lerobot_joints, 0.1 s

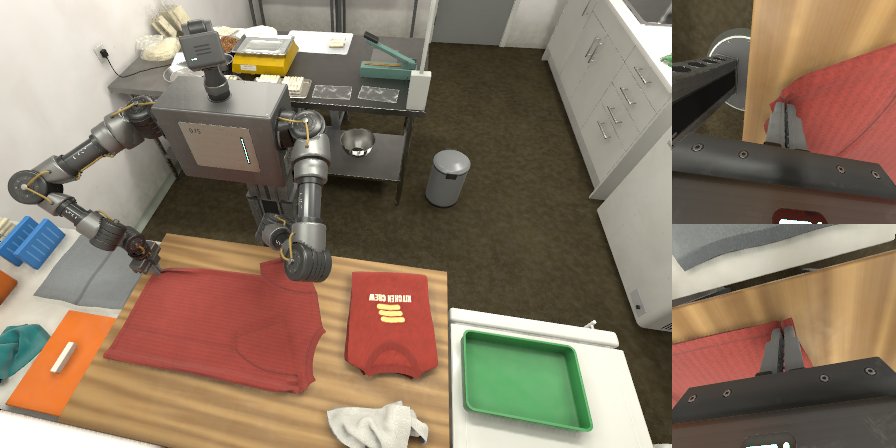R joints 75 47 -121 119 -56 -28 66, 348 -314 15, 0 0 -100, -100 -1 0, 4. L joints 70 13 -133 135 -68 -47 121, 214 188 14, -1 0 -100, 100 1 -1, 2. Torso joints 900. Base. Camera 857 511 1143, -59 -14 -79, -19 98 -3
{"right_j1.pos": 75.3, "right_j2.pos": 46.9, "right_j3.pos": -121.0, "right_j4.pos": 118.8, "right_j5.pos": -56.2, "right_j6.pos": -27.9, "right_j7.pos": 65.7, "right_grip.pos": 4, "left_j1.pos": 69.6, "left_j2.pos": 13.2, "left_j3.pos": -133.2, "left_j4.pos": 135.4, "left_j5.pos": -67.6, "left_j6.pos": -46.9, "left_j7.pos": 121.0, "left_grip.pos": 2, "t1.pos": 900.3, "forward.pos": 0.0, "left.pos": 0.0, "turn_left.pos": 0.0}

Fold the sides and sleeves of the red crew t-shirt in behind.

{"right_j1.pos": 75.0, "right_j2.pos": 46.7, "right_j3.pos": -120.9, "right_j4.pos": 118.3, "right_j5.pos": -56.0, "right_j6.pos": -27.9, "right_j7.pos": 65.3, "right_grip.pos": 6, "left_j1.pos": 69.6, "left_j2.pos": 13.5, "left_j3.pos": -133.0, "left_j4.pos": 134.9, "left_j5.pos": -67.4, "left_j6.pos": -46.8, "left_j7.pos": 120.1, "left_grip.pos": 0, "t1.pos": 899.9, "forward.pos": -0.1, "left.pos": 0.0, "turn_left.pos": 0.0}
